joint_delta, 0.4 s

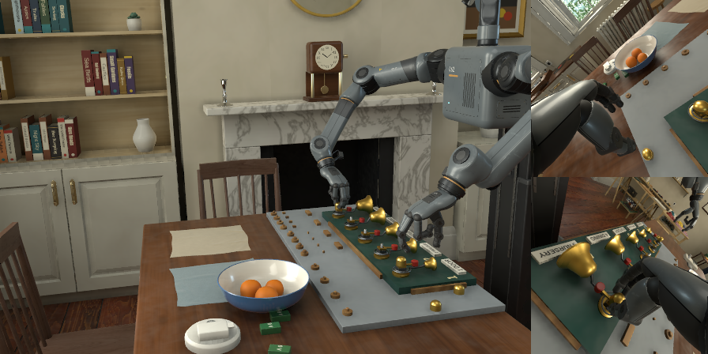R joints 66 58 -112 76 -28 46 61, 479 -186 88, 1 -1 -100, -29 96 -1, 18, tips 17 29 123, 25 63 124, 6 64 124, -14 43 56. L joints 13 103 -60 110 23 -12 79, 473 476 182, 0 0 -100, -100 -3 0, 63, tips 17 -7 124, 27 -86 125, 6 -87 125, -13 -40 67. Torso joints 763. Base. Camera 1011 1602 654, -14 -96 -24, -99 15 -3

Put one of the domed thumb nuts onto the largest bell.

R458611497713571098780485t502523492i499491497m500486494r500500500 L501500499501501498499501t500500500i500500500m500499500r500500499 B500500500
